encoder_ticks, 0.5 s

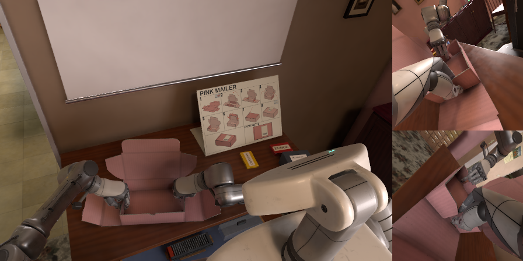R joints 38 33 -68 115 24 -53 6, 540 25 788, 35 0 -94, 23 97 9, 0, tips 18 46 133, 18 58 135, 7 50 65, -11 46 60. L joints 40 56 -47 94 109 -68 -72, 565 247 789, -2 -13 -99, 19 97 -13, 0, tips 18 -47 133, 18 -59 135, 7 -49 68, -13 -44 72. Torso joints 711. Base. Camera -63 258 1745, 67 -30 -68, -36 -93 6
2486,2428,1270,3360,2316,1446,2117,0,18,46,133,18,58,135,7,50,65,-11,46,60,2502,2686,1512,3117,3285,1274,1226,0,18,-47,133,18,-59,135,7,-49,68,-13,-44,72,711,0,0,2048

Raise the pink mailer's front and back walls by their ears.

2491,2430,1271,3352,2340,1452,2115,0,18,45,133,18,59,135,7,50,66,-11,46,60,2502,2677,1507,3103,3283,1271,1221,0,21,-83,113,26,-20,111,7,-48,68,-13,-44,75,709,0,0,2048
